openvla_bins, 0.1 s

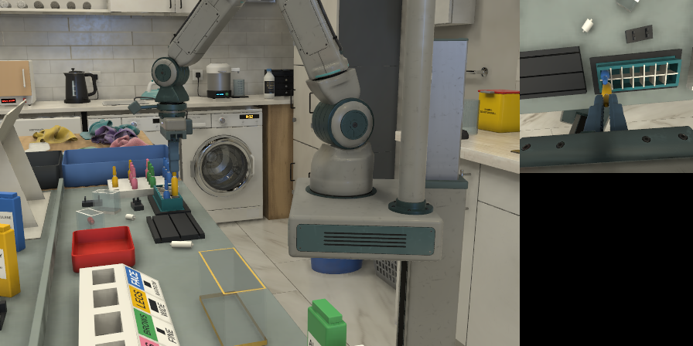R -207 -16 1319, 0 98 22, -30 -21 93, 8. Base. Camera 381, -1 -98 -21

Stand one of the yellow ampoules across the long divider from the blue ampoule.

129 129 128 128 128 128 15 128 128 128
